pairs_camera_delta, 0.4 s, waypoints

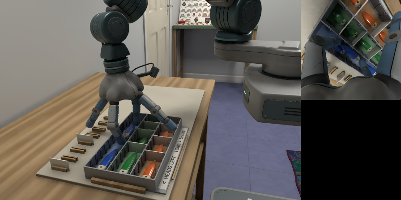R -56 77 659, 14 92 35, -33 38 -86, 77, tips 0 -48 157, 120 0 142, 0 48 157, -119 0 142. Base. Camera 370, -4 -92 -39

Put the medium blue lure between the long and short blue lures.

position x=+1 y=+10 z=+5 grip=-14 thumb thumb_x=+0 thumb_y=+2 thumb_z=+0 index index_x=-5 index_y=+0 index_z=+3 middle middle_x=+0 middle_y=-2 middle_z=+0 ring ring_x=+1 ring_y=+0 ring_z=+1 | base forward=+0 left=+0 turn_left=+0.0
